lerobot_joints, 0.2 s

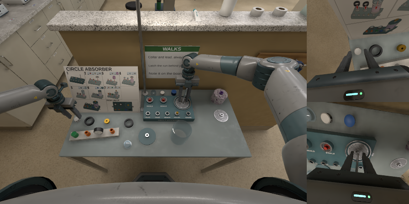R joints 75 27 -101 72 -85 80 -134, 619 -190 71, -28 1 -96, -2 -100 0, 34. L joints 55 68 -82 98 -108 68 -147, 509 485 47, 0 0 -100, 0 -100 0, 50. Torso joints 837. Base. Head 0 55. Camera 129 2 751, 57 0 -82, 0 -100 0
{"right_j1.pos": 75.3, "right_j2.pos": 27.0, "right_j3.pos": -101.1, "right_j4.pos": 72.4, "right_j5.pos": -85.4, "right_j6.pos": 79.8, "right_j7.pos": -134.0, "right_grip.pos": 27, "left_j1.pos": 54.6, "left_j2.pos": 67.8, "left_j3.pos": -81.9, "left_j4.pos": 98.3, "left_j5.pos": -107.9, "left_j6.pos": 67.6, "left_j7.pos": -146.6, "left_grip.pos": 39, "t1.pos": 837.0, "forward.pos": 0.0, "left.pos": 0.0, "turn_left.pos": 0.0, "pan.pos": 0.1, "tilt.pos": 55.0}

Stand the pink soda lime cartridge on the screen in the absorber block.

{"right_j1.pos": 78.8, "right_j2.pos": 28.4, "right_j3.pos": -100.6, "right_j4.pos": 76.1, "right_j5.pos": -83.6, "right_j6.pos": 82.4, "right_j7.pos": -132.0, "right_grip.pos": 27, "left_j1.pos": 54.6, "left_j2.pos": 67.8, "left_j3.pos": -81.9, "left_j4.pos": 98.3, "left_j5.pos": -107.9, "left_j6.pos": 67.6, "left_j7.pos": -146.6, "left_grip.pos": 39, "t1.pos": 836.5, "forward.pos": 0.0, "left.pos": 0.1, "turn_left.pos": 0.0, "pan.pos": 0.1, "tilt.pos": 55.0}
